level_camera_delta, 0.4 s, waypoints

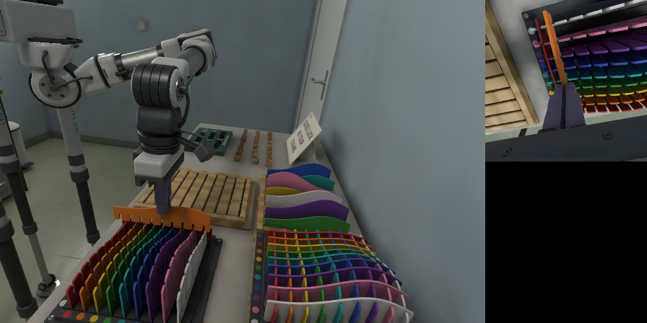R -121 306 419, 0 100 0, -10 0 -99, 2. Base. Camera 397, 4 43 90, 100 -10 0

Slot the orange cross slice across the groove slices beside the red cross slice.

R500535500500501500498 B500500500
